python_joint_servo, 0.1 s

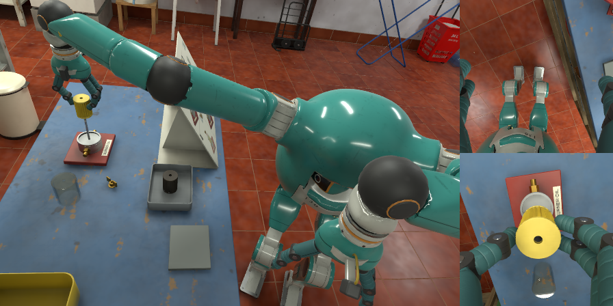R joints 147 66 89 66 57 90 -32, 236 -739 966, -12 -4 -99, -31 95 0, 33, tips 0 -25 145, 12 26 147, -12 25 146. L joints 146 34 -75 70 -68 103 -18, 505 -51 1009, 0 0 -100, 0 -100 0, 126, tips 0 75 145, 12 -74 147, -12 -74 147. Torso joints 313. Base. Camera 799 -184 1479, -73 -15 -67, -33 93 15
right.servo_j([2.563, 1.153, 1.557, 1.153, 0.996, 1.576, -0.563])
right.gripper.move(0.033)
right.move_thumb(0.000, -0.025, 0.145)
right.move_index(0.012, 0.026, 0.147)
right.move_middle(-0.012, 0.025, 0.146)
left.servo_j([2.545, 0.587, -1.317, 1.227, -1.179, 1.805, -0.311])
left.gripper.move(0.126)
left.move_thumb(0.000, 0.075, 0.145)
left.move_index(0.012, -0.074, 0.147)
left.move_middle(-0.012, -0.074, 0.147)
torso.move(0.313)
base.move(0.000, 0.000, 0.000)

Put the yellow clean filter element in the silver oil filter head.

right.servo_j([2.546, 1.151, 1.582, 1.163, 1.002, 1.558, -0.561])
right.gripper.move(0.018)
right.move_thumb(0.000, -0.011, 0.141)
right.move_index(0.012, 0.015, 0.144)
right.move_middle(-0.012, 0.015, 0.143)
